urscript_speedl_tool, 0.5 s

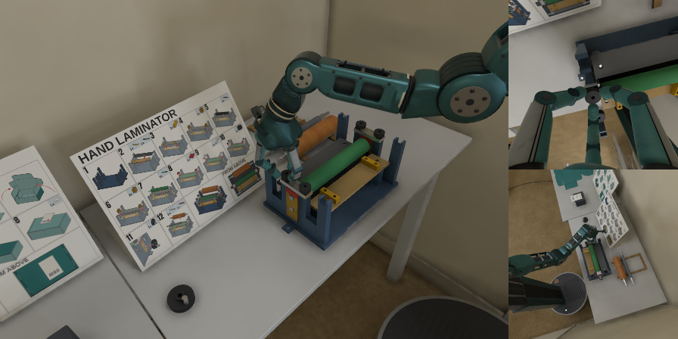R 35 536 598, 14 99 -1, 99 -14 -2, 25, tips 0 -21 152, 18 10 152, -18 10 151. Base. Camera 695, -5 66 75, 100 7 0

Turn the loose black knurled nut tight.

speedl(in_tool([0.003, 0.003, 0.000, -0.03, 0.30, -1.98]), a=5)
rq_move(205)
set_thumb([0.000, -0.004, 0.000])
set_index([0.003, 0.002, 0.001])
set_middle([-0.003, 0.003, 0.000])
set_base([0.000, 0.000, 0.000])
